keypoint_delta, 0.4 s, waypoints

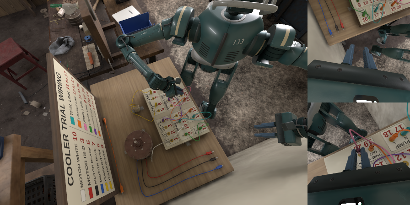R 104 741 397, 68 73 8, 12 0 -99, 12. L 395 618 131, -51 85 12, 22 0 97, 25. Base. Camera 1598, -7 91 41, 100 8 0

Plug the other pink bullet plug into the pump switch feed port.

R500511500500502489497502512 L500500500 B500500500
